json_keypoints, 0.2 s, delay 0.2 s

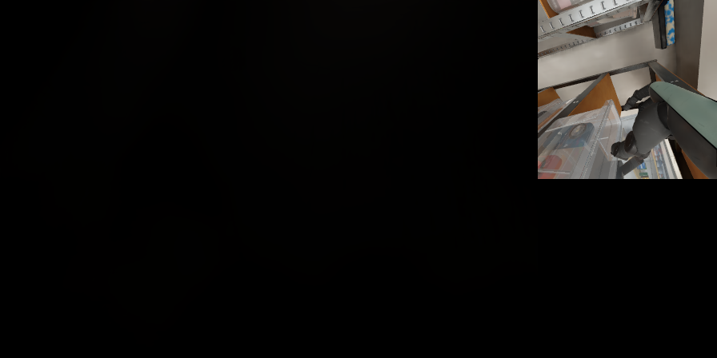R 757 209 1587, 60 -31 -74, 69 68 27, 41, tips 15 8 125, 24 84 126, 5 43 75, -11 40 66, -27 38 59. Base. Camera -349 -209 2341, 41 41 -81, 74 -68 3
{"arm": {"points": [685.0, 245.9, 1676.4, 735.8, 188.5, 1579.2, 777.4, 229.6, 1595.7], "thumb": [15.0, 8.2, 124.8], "index": [23.9, 84.5, 125.8], "middle": [5.0, 43.5, 74.7], "ring": [-11.3, 39.7, 66.1], "little": [-27.1, 37.8, 59.2]}, "base": [0.0, 0.0, 0.000]}

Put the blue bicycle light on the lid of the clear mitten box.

{"arm": {"points": [731.7, 223.7, 1646.3, 757.3, 171.9, 1536.8, 804.3, 209.3, 1547.1], "thumb": [14.9, 8.3, 124.8], "index": [23.8, 84.2, 125.8], "middle": [5.0, 43.5, 74.3], "ring": [-11.4, 39.7, 66.1], "little": [-27.4, 37.8, 59.3]}, "base": [0.0, -0.1, 0.000]}
